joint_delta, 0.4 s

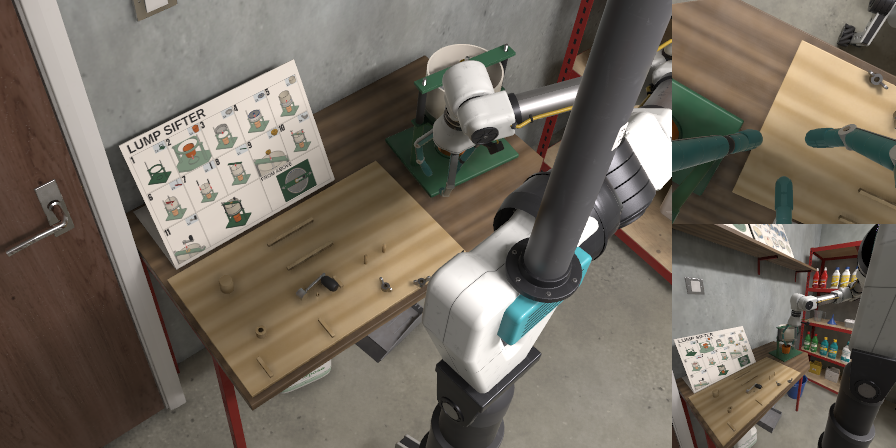R joints 37 78 -65 137 55 -78 -19, 394 -346 204, 12 -5 -99, 19 98 -3, 41, tips 0 -27 199, 24 14 199, -23 13 199. Torso joints 517. Base. Camera -273 545 1543, 44 -40 -81, -67 -74 0

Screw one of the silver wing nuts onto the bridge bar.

R470396408492434482459499t500500500i500500500m500500500 B500500500
